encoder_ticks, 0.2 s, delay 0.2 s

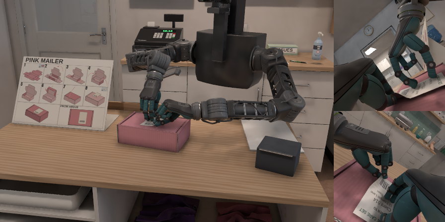R joints 86 18 -76 79 56 -74 46, 657 8 89, 3 1 -100, 96 27 3, 30, tips 15 24 124, 23 69 125, 6 69 125, -10 40 66. L joints 61 35 -56 76 123 -29 -57, 710 66 96, 40 -62 -68, -39 55 -73, 0, tips 16 -37 124, 18 -48 124, 6 -45 63, -11 -44 55. Torso joints 217. Base. Camera 1608 750 547, -77 -54 -34, -58 82 0
3021,2253,1185,2953,2686,1207,2568,30,15,24,124,23,69,125,6,69,125,-10,40,66,2741,2448,1413,2917,3443,1723,1395,0,16,-37,124,18,-48,124,6,-45,63,-11,-44,55,217,0,0,2048

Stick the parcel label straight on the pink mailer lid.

3016,2253,1183,2952,2682,1210,2569,30,15,24,124,23,70,126,6,70,125,-10,40,66,2741,2449,1413,2917,3443,1723,1396,0,18,-47,121,18,-42,123,6,-45,63,-11,-44,55,217,0,0,2048
